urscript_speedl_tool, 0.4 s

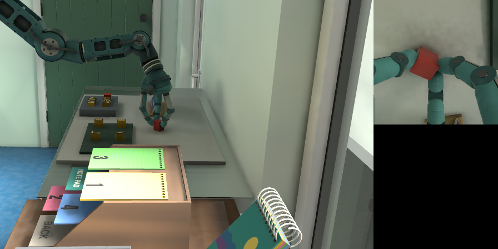R -76 474 1406, 0 100 -1, -78 0 62, 19, tips 0 -32 153, 9 5 153, -9 5 154. Camera 517, 2 33 95, 100 -5 0

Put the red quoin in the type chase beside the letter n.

speedl(in_tool([-0.001, 0.000, -0.018, 0.00, 0.00, 0.00]), a=5)
rq_move(246)
set_thumb([0.000, -0.028, 0.013])
set_index([0.012, 0.009, 0.009])
set_middle([-0.014, 0.009, 0.004])
